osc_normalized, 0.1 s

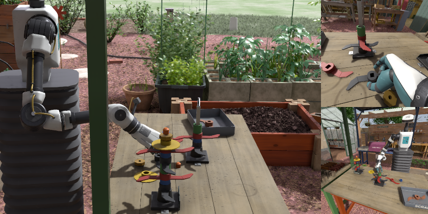R 448 -365 47, 31 40 -86, 79 -61 0, 31, tips 15 15 124, 15 78 125, 6 44 74, -10 40 66, -22 39 60. Base. Camera 194 -2081 788, 15 94 -31, 99 -15 1

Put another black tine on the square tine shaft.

[0.008, -0.003, -0.044, 0.000, 0.000, 0.000, 0.35, 0.000, 0.000, 0.000, 0.000, 0.000, 0.000, 0.000, 0.000, 0.000, 0.000, 0.000, 0.000, 0.000, 0.000, 0.000, 0.000, 0.000, 0.000]
